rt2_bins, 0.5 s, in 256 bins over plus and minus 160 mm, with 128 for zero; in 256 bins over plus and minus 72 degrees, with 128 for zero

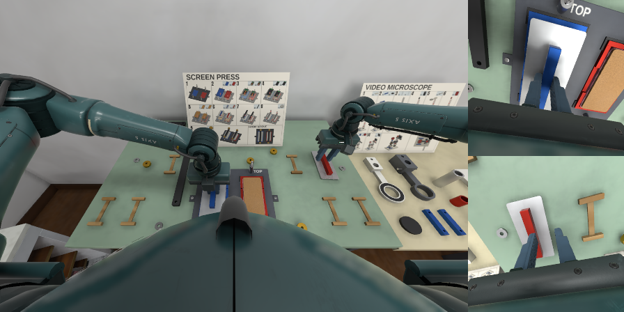R 483 -342 64, 0 0 -100, 4 100 0, 30. L 345 67 66, 0 0 -100, 0 -100 0, 16. Base. Head 0 50. Camera 106 0 523, 64 0 -77, 0 -100 0

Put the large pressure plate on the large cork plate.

0 135 108 128 128 128 127 186 128 128 128 128 128 128 232 128 128 128 128 128
